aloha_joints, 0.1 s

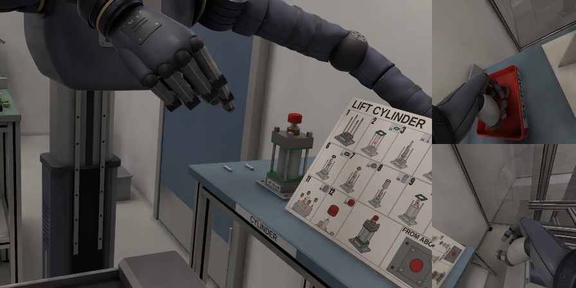R joints 77 55 -74 132 48 -59 109, 495 -63 329, 12 70 -71, 99 -17 0, 11, tips 15 28 124, 15 65 125, 6 43 74, -10 40 66, -21 39 60. L joints 51 69 -82 54 105 -22 -12, 531 633 8, 0 -1 -100, -97 -22 0, 0, tips 17 -37 106, 19 -55 108, 6 -44 64, -10 -42 58, -22 -41 53. Torso joints 800. Base. Camera 951 -397 427, -78 57 -26, 57 82 9
[0.884, 1.196, -1.435, 0.935, 1.835, -0.383, -0.204, 0.00, 0.017, -0.037, 0.106, 0.019, -0.055, 0.108, 0.006, -0.044, 0.064, -0.010, -0.042, 0.058, -0.022, -0.041, 0.053, 1.336, 0.960, -1.284, 2.301, 0.832, -1.026, 1.911, 0.12, 0.015, 0.028, 0.124, 0.015, 0.065, 0.125, 0.006, 0.043, 0.074, -0.010, 0.040, 0.066, -0.021, 0.039, 0.060, 0.800, 0.000, 0.000, 0.000]

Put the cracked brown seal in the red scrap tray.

[0.873, 1.186, -1.428, 0.920, 1.846, -0.377, -0.219, 0.00, 0.018, -0.040, 0.105, 0.020, -0.051, 0.105, 0.006, -0.044, 0.065, -0.010, -0.042, 0.057, -0.021, -0.041, 0.052, 1.336, 0.960, -1.284, 2.301, 0.832, -1.026, 1.911, 0.12, 0.015, 0.028, 0.124, 0.015, 0.065, 0.125, 0.007, 0.043, 0.073, -0.010, 0.040, 0.066, -0.022, 0.039, 0.060, 0.800, 0.000, 0.000, 0.000]
